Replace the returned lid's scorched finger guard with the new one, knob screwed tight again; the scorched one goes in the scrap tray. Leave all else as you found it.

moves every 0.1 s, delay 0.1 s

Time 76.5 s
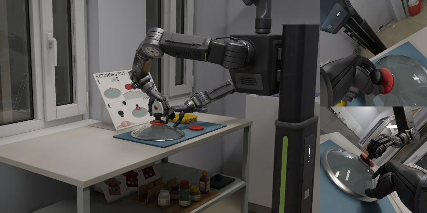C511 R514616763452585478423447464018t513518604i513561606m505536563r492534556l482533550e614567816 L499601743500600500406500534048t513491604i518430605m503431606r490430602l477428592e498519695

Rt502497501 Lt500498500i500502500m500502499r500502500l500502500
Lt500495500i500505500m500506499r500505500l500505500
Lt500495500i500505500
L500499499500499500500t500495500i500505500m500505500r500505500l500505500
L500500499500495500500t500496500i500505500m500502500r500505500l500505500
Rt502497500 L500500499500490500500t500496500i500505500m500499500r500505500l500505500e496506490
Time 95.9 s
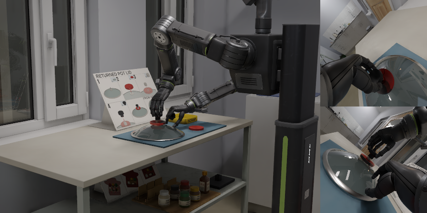C511 R514616763452585478423447464017t513518604i513561606m505536563r492534556l482533550e614567816 L499600744500600500558500581036t512484604i518435605m503435605r490441602l477439592e507507708

L500500499500512500500t500502500i500498500m500498500r500497500l500497500
L500500499500525500500t500503500i500497500m500496500r500496500l500496500
L500500499500542500500t500506500i500496500r500490500l501494500
L501500499500559500500t501505500m501498500l501494500e493487479
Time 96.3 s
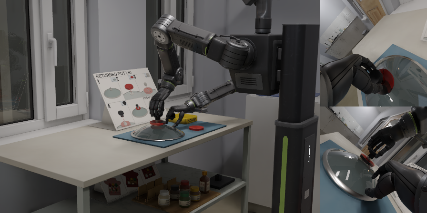C511 R514616763452585478423447464018t513518605i513561606m505536563r492534556l482533550e614567816 L498600744500600500570500572042t511487604i518433605m503432605r490437602l477435592e507506708

L501500499500571500500r500494500l500495500e487488467
L503500499500578499500l500496500e474503446
L504500499500581499500i499500500e464522424
Rt501495501 L504499499501581499500e462539407
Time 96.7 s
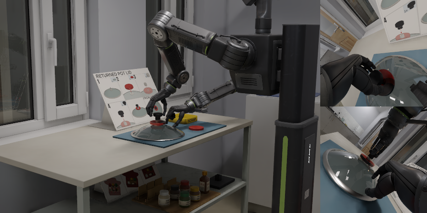C511 R514616763452585478423447464017t513519605i513561606m505536563r492534556l482533550e613567816 L499600745501600499600500506048t512491604i518430605m504430605r490430602l477428592e504502699

L503499498501581500500e468549396
L501498497502581501500e481551400
L499499496502579501500e492542413
Rt501496500 L498499495502576501500e500520443
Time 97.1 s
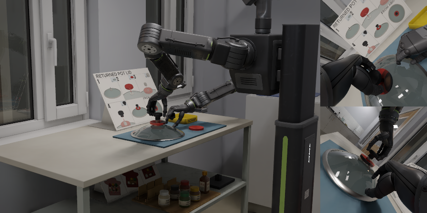C511 R514616763452585478423447464018t513518605i513561606m505536563r492534556l482533550e614567816 L500601745502600497569497427048t512491604i517430605m504430605r490430602l477428592e494515671

L498499497503570500500
L497497499504558500500e505472503
L495496502504546500500e502485506
L494496503504538500500e499512495
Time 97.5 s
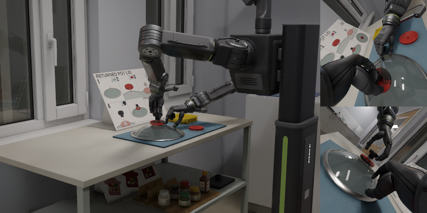C511 R514616763452585478423447464018t512518604i513561606m505536563r492534556l482533550e613567816 L501601743500600497502497400048t512491604i517430605m504430605r490430602l477428592e494516659

L496497502503535500500e497536487
L499498500501544499500e496547491
L499499498501558499500
L500499498501571498500e496538528
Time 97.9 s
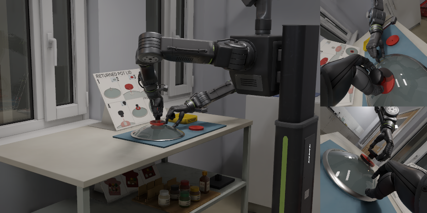C511 R514616763452585478423447464018t512518604i513561606m505536563r492534556l482533550e613567817 L499600744498600498462498408048t512491604i517430605m504430605r490430602l477428592e494522657

L501499499501578498500e497525547
L501498500501581497500e500511561
Re499502497 L501498500501582498500e504493574
L501499501500575498500e511473580
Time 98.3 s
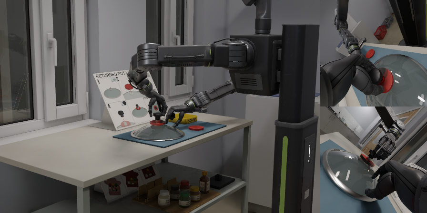C511 R514616763452585478423447464018t512518604i513561606m505536563r492534556l482533550e613567816 L499600743499600499407499464048t512491604i517430605m504430605r490430602l477428592e492532668

Rt502497501 L501499501500564499500e518457579
L498497500499545500500e519459563
Rt501497501 L496497499499526502500
L496497498499512502500
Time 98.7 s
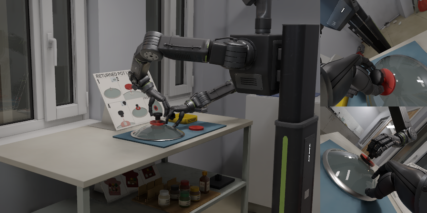C511 R514616763452585478423447464017t513519604i513561606m505536563r492534556l482533550e613567816 L499600744501600501404501529048t512491604i517430605m504430605r490430602l477428592e496522690

hold
hold
hold
Lt500499500m500501500l500499500
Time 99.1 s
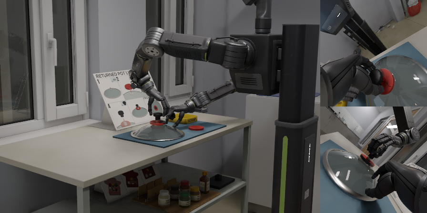C511 R514616763452585478423447464018t513518605i513561606m505536563r492534556l482533550e613567816 L499600743500600500406500535048t512491604i517430605m504430605r490430602l477428592e498519695

Lt500494500i500505500m500505500r500505500l500503500
hold
L500499499500499500500i500505500m500505500r500505500
L500499499500498500500t500496500i500505500m500505500r500505500l500503499
L500499499500495500500t500496500i500505500m500501500r500506500
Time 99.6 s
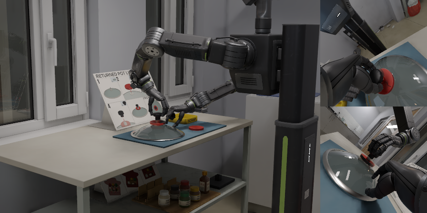C511 R514616763452585478423447464018t513518605i513561606m505536563r492534556l482533550e613567816 L499600743500600500406500535039t513486604i517435605m504435605r490434603l477431592e498519695

L500499499500490500500i501500500r500506500l500503500
L500500499500478500500t501495499i500503499m500503499l500507500e492509479
L500500499500465500500t502488498i500507499m500506499e488515463
L501500498501448500500t502482496i499512498m500507498e484524442
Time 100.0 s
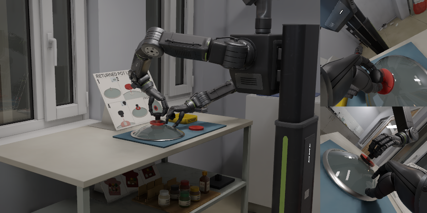C511 R514616763452585478423447464017t513519605i513561606m505536563r492534556l482533550e613567816 L499600743500600499402500521036t512484604i518436605m504435605r490441603l477437592e496520689

L501500498501435500500i499511498e486526429
L501500499501426500500t502481496i499512498m500508498r500501500l500502500
Rt501496501 L500499500501422500500
Rt501496500 L500499500501422500500
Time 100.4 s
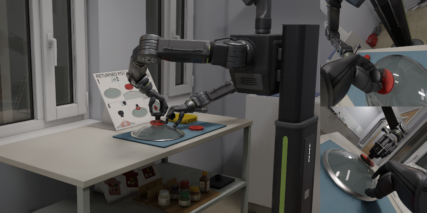C511 R514616763452585478423447464018t513518605i513561606m505536563r492534556l482533550e613567816 L499600743499600499406498466034t512483604i518437605m503436605r490442603l477440592e493525674

L500500501502425500500e504477462
Rt501495500 L501500501503437499500
L501500501503451499500
L501500500503464499500t498483495e508456516
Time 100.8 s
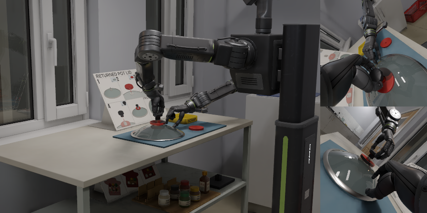C511 R514616763452585478423447464018t512518604i513561606m505536563r492534556l482533550e613567816 L499600743498600498459497409034t515482604i518436605m503436605r490442602l477441592e493519660

L501500500501471499500e506470514
Rt502497501 L502500500501474499500e501497497
L502500500500475499500
L501500500500466500500e495543475
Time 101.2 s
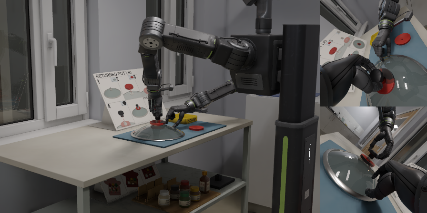C511 R514616763452585478423447464018t513518604i513561606m505536563r492534556l482533550e613567816 L499600744500600499494499400034t513484604i518437605m503437605r490442602l477441592e495510663

L499500500500449501500
L498500500501433502500t504481496m501507499
L497499501501423502500e495535525
L497499501502419502500e496516549
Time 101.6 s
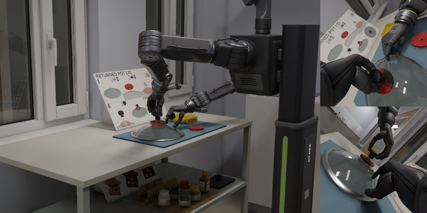C511 R514616763452585478423447464018t513518604i513561606m505536563r492534556l482533550e613567816 L500600744501600497538497408034t510483604i518437605m503436605r490442603l477441592e494522657

L498500501502419502500e500491571
L499500501500419502500e511462593
L499500500499419503500e524446602
Rt501497501 L498499499498419503500e534445597
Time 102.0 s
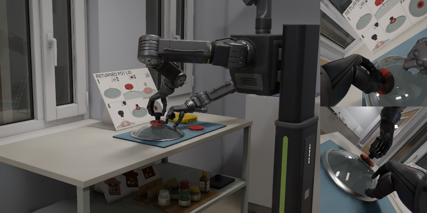C511 R514616763452585478423447464018t512518604i513561606m505536563r492534556l482533550e613567816 L499600744503600501595498469034t511484604i518437605m503437606r490442603l477441592e493523674

L498499498498419503500e539458584
L498499498498424502500t505481496e536473566
L499499498499435502500e529485548
Rt501496500 L500499499499453501500e521493533
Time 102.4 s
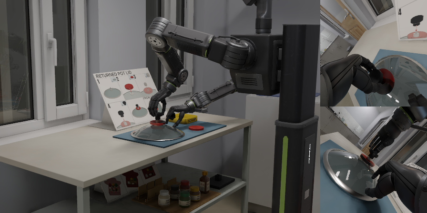C511 R514616763452585478423447464017t513519605i513561606m505536563r492534556l482533550e613567816 L499600744501600501586499550034t512484604i518437605m504437606r490442603l477441592e502508700

L500499499499472501500
hold
hold
L500499499500498500500
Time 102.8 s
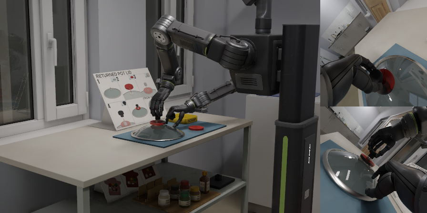C511 R514616763452585478423447464018t513518604i513561606m505536563r492534556l482533550e613567816 L499600744500600500559500581034t512484604i518437606m503437606r490442603l477441592e507506708

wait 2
L500500499t502490498i499506499m500503499
L500500499500501500500t500501500i500501500m500501500
L500500499500502500500i500499500m500499500r500499500l500499500
L500500499500506500500t500502500i500498500m500498500r500498500l500498500
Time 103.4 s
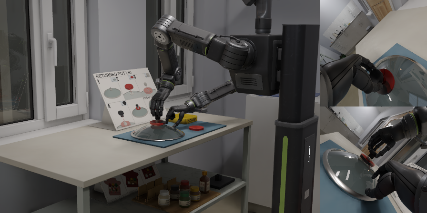C511 R514616763452585478423447464018t513518604i513561606m505536563r492534556l482533550e613567816 L499600744500600500558500581035t512484604i518437606m503436606r490442603l477441592e508506708

Rt500497501 L500500500500517500500t500502500i500498500m500497500r500497500l500497500
L500500500500531500500t500502500i500497500m500497500r500496500l500496500
L501500499500547500500t500506500i500495500m500495500r500490500l500492500
L501500499500560500500t500504500m500497500r500490500l500490500e492488478
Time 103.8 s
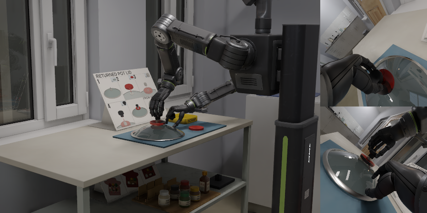C511 R514616763452585478423447464018t513518604i513561606m505536563r492534556l482533550e613567816 L498600744499600500569500572040t512487604i518434606m503433606r490439603l477439592e508505707

L502500499499568500500m500498499e487490469
L502500499499572499500e475504450
L503500499500573499500e467518432
L503500498500573499500e464533415
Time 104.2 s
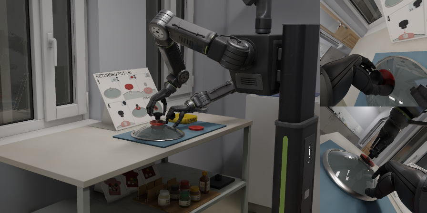C511 R514616763452585478423447464018t513518605i513561606m505536563r492534556l482533550e613567816 L498600744500600499599500513048t512491604i518430606m503430605r490430603l477429592e504502699

Rt500496501 L502499498501573500500e469541406
L501499497502574500500e479544406
L500499497502574500500e489540416
L498499496502572500500e497528434
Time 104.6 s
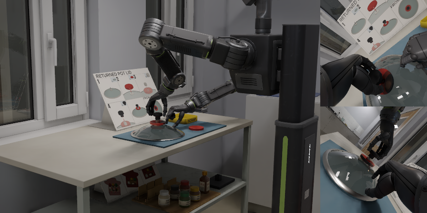C511 R514616763452585478423447464018t512518605i513561606m505536563r492534556l482533550e613567816 L500600744501600498579498439048t512491604i518430606m503430605r490430603l477429592e494512673

L498499497503562501500e501513459
Rt501496500 L498498499503550500500
L499498500503541500500e504476508
L498498500502535500500e503477513
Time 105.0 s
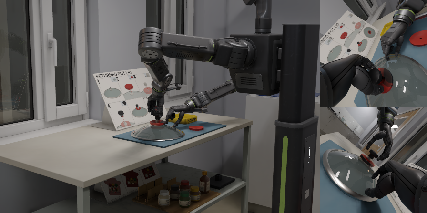C511 R514616763452585478423447464018t512518605i513561606m505536563r492534556l482533550e613567816 L500600743500600498521498402048t512491604i518430606m503430605r490430603l477429592e494518658

L496498501502535500500e499505501
L496498501501538500500e496536490
Rt500496500 L498499500501544499500e495551488
L500498498501552499500
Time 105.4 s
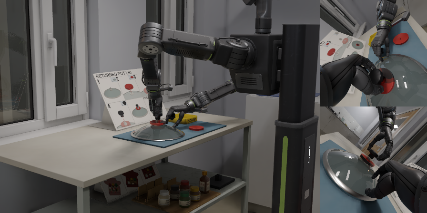C511 R514616763452585478423447464018t513518604i513561606m505536563r492534556l482533550e613567816 L499600744499600498483498401048t512491604i518430606m503430605r490430603l477429592e494516659

L501498498501560498500
L501498498502567498500e497529532
L501499499501572498500e498516549
Rt501497501 L501498500501569498500
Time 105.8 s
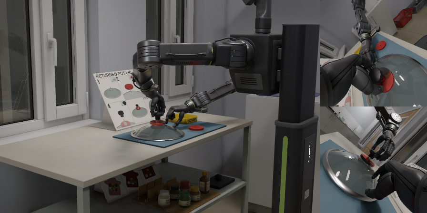C511 R514616762452585478423447464018t512518604i513561606m505536563r492534556l482533550e613567816 L498600743499600498431498428048t512491604i518430606m503430605r490430603l477429592e493530661

L500498501501561499500e502499555
L500499500500545499500
Rt501497501 L500499500500527500500
Rt501497501
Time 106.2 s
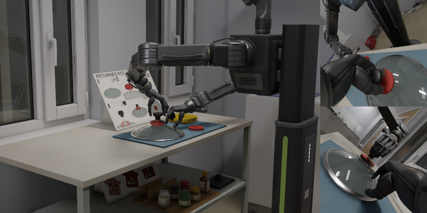C511 R514616763452585478423447464018t513518604i513561606m505536563r492534556l482533550e613567816 L499600743500600500401500486048t512491604i518430606m503430605r490430603l477429592e493531676

hold
hold
hold
hold
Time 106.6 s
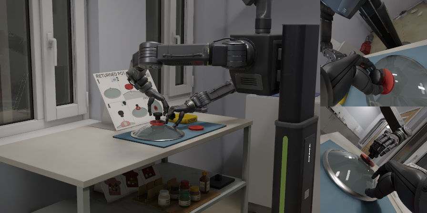C511 R514616763452585478423447464018t513518605i513561606m505536563r492534556l482533550e613567816 L499600743500600500400500498048t512491604i518430606m503430605r490430603l477429592e493531679

Lt501494500i500504500m500505500r500505500l500505500
hold
Lt500494500i500504500m500505500r500505500l500505500
L500499499500498500500t500496500i500505500m500505500r500505500l500505500
L501499499500495500500t500496500i500505500m500500501r500506500l500505500e499497500
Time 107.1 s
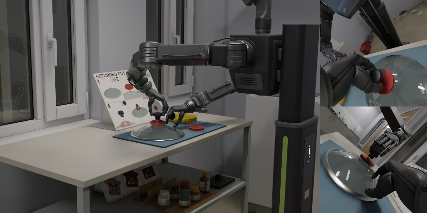C511 R514616763452585478423447464018t513518605i513561606m505536563r492534556l482533550e613567816 L499600743500600500400500498038t513485604i518434606m503434605r490435603l477434592e493531679

L501499499500490500500t500501500i500503500m500499500r500506500l500505500
L501500499500478500500t501494499i500504499m500502499l500502500
L501500499500465500500t501486497i500507498m500504498
Re501503498 L501500500500448500500t501489498i499505499m500504499e498492459
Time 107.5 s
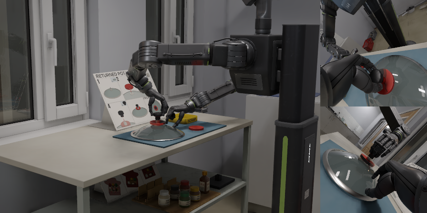C511 R514616763452585478423447464018t513518605i513561606m505536563r492534556l482533550e613567816 L499600743500600500401500484036t512484604i518436606m503435605r490441603l477439592e493530677

L501500500500434501500t501488498i499506499
L501499500501426500500t501487498i499508499m500504500r500499500e502477455
L501500501502424500500t501485496i499510498m500505499
Rt501497500 L501499501503436499500t501483496i499511498m500506499
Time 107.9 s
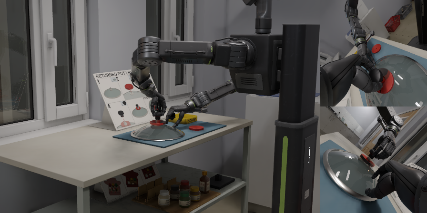C511 R514616763452585478423447464018t512518605i513561606m505536563r492534556l482533550e613567816 L499600743498600498433497426035t513482604i518435605m503435605r490441603l477439592e493526664

L501499501503452499500e507453505
L500499501502465499500e508454517
L500499500501471500500e507465517
L501500500500474500500e503487504
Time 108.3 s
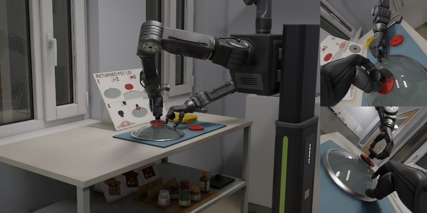C511 R514616763452585478423447464018t512518604i513561606m505536563r492534556l482533550e613567816 L499600743500600499485499401034t514483604i518436605m503436605r490440603l477439592e495510663

L501500500501475500500
L502501501500466500500
L500500501500449500500e494555478
L498499501501433501500
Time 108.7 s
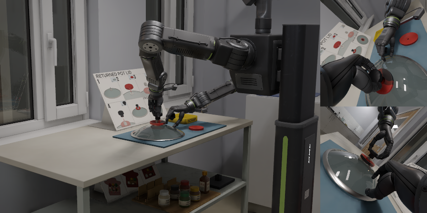C511 R514616763452585478423447464018t512518604i513561606m505536563r492534556l482533550e613567816 L500600743501600497518497402034t510482604i518436605m502435605r490440603l477439592e494517658

Rt501498501 L496499502502422502500e494541518
L496499501502418503500e495518545
L497499501502417502500e500492571
L498500501501417502500e510464591
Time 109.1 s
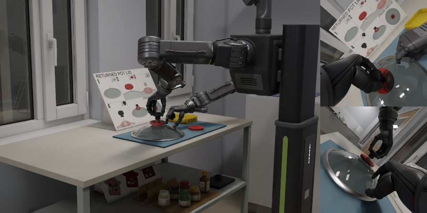C511 R514616763452585478423447464018t512518604i513561606m505536563r492534556l482533550e613567816 L500600744502600499578498438034t513483604i518436605m503435605r490440603l477439592e493526662

L498499500499417503500e523447601
L497499499498417503500e534446598
L497498498497417503500e539457585
L498497498498423503500e537472567
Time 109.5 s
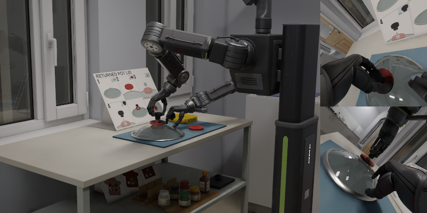C511 R514616763452585478423447464017t513519604i513561606m505536563r492534556l482533550e613567816 L499600745502600501598498520034t512483604i518436605m503435605r490440603l477439592e497514689

L499497498499435502500e530483548
L500497498499452501500e521491531
L500497498499471501500
hold
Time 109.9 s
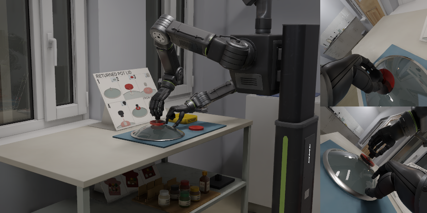C511 R514616763452585478423447464017t513519604i513561606m505536563r492534556l482533550e613567816 L499599744500600501564500577034t513483604i518436605m503436605r490440603l477439592e506506706

Rt501496501
Lt501486497i499508499m501505499
Lt500489498i499507499m501504499
Lt500487497
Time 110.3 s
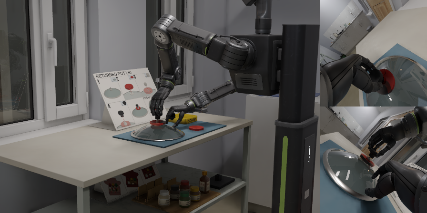C511 R514616763452585478423447464017t513519605i513561606m505536563r492534556l482533550e613567816 L499599744499600500558501582034t513483604i517436605m503435605r490440603l477439592e508506708

R499501498t500492500i499503500 L500497499
R499500498t500491500i500503500 L500492499t500488498i500507499
R499497498t500491500i500503500 L499486498500502500500e502488496
R500495498t500492500 L499479496500505500500e503482493
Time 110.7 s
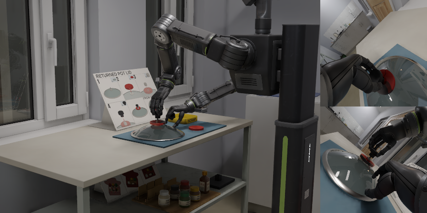C511 R514616763452585478423447464022t513516605i513563606m505536563r492534556l482533550e613567816 L499598744500600499558501582035t512483604i518436605m503435605r490440603l477439592e508505708

R501492499 L496479494500511500500e502479489
R501490499t500499500 L494483490500519500500
R501488499t500504500 L490489485500530500500t501487497
R500488499t500505500 L486493479500540500500t501485497i499508499m501505499
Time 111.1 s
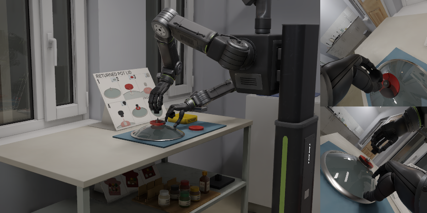C511 R514613762452585478423447464028t513510605i513564606m505536563r492534556l482533550e613566817 L497592742499600500568501573035t512483604i518436605m503435605r490440603l477439592e508499705

R499486498499501499500 L483495475500548499500t502483496i499510499
R498485497498503498500 L482495473500552499500m500506499
R497484495497506497500 L483495473500555499500t502481495i499512497m500508498r500502500l500502500e480497431
R495482492496509495500 L483495473500555500500i499513497e476512415
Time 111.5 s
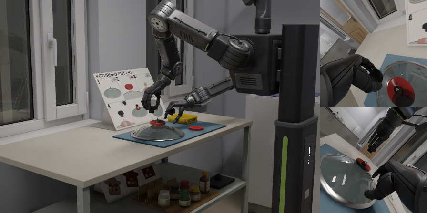C511 R513609762453585478422447466024t513514605i513564606m505536563r492534556l482533550e613563818 L491591735500600500595500532034t513482604i518436606m503435605r490440603l477439592e506493693

R493481489494513493500 L483496473500555500500e477525402
R490480485492516490500 L482496473501555501500e484536393
R488479483490520488500 L483496473502555503500e495544391
R486480482489523487500 L484496474504555505500e507548394
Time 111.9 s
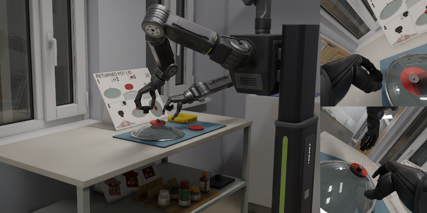C511 R511604759456587478414452481024t513514605i513564606m505536563r492534556l482533550e610562818 L486589727501600499596499473034t513482604i517436605m503435605r490442603l477441592e499498665

R486482481488525486500 L485496476507555507500e517551404
R486485481488526485500 L486496478509554508500e525550414
R487489482488525486500 L488497481511550509500e526545433
R489494485490522487500 L490497484511543509500e523536452
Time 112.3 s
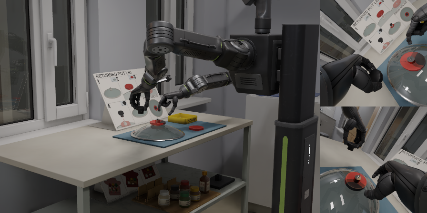C511 R506599753464591477407466510024t513514605i513564606m505536563r492534556l482533550e601563813 L482589720497600506565506424034t513482604i517436605m503435605r490442603l477441592e502512634

R491497487491519489500 L491497488511536508500e518526467
R492498489492518490500 L492497490511532507500e513521479
R492499489492517490500 L492498491510530507500e509519486
R492500490492517490500 L492497491510530508500
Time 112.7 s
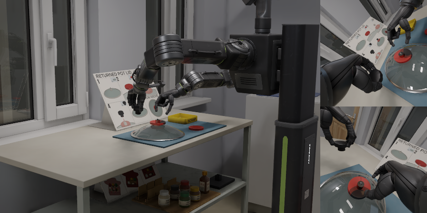C511 R503598749471592475408480533024t513514605i513564606m505536563r492534556l482533550e593565807 L479588717495598518528519406034t513482604i517436605m503435605r490442603l477441592e509522621

R492500489492517490500 L492497491510529508500
R493500490492516491500e479501480 L494496492510527507500
R494500490493515492500e479494484 L496496494509523505500
R496500493495511494500e484493489 L498496497507516504500e498508502
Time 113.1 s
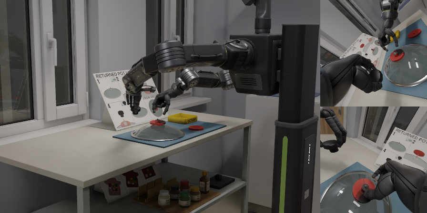C511 R500598745476593471414493550024t513514605i513564606m505536563r492534556l482533550e586567800 L476588714495596529498529404034t513482604i517436605m503435605r490442603l477441592e511527619

Re489494493 L500497499
hold
Lt500487497i500509499m501506499
hold
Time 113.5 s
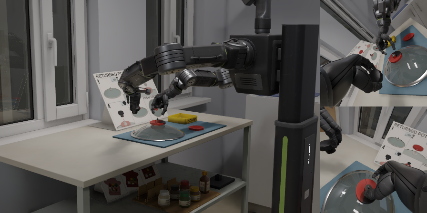C511 R499598744478593470418499557024t513514605i513564606m505536563r492534556l482533550e583565798 L476588713495594534487533407034t513482604i517436605m503435605r490442603l477441592e511529619

hold
hold
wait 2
R502499501 L503498501
hold
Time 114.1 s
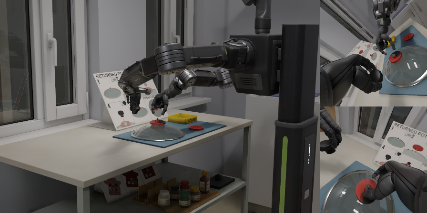C511 R499598744478593470418499557024t513514605i513564606m505536563r492534556l482533550e583565798 L476588713495594534487533407034t512483604i518437606m504435605r490442603l477441592e511529619

hold
L502499501
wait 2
R501505500e499499500
R501510500e498498500
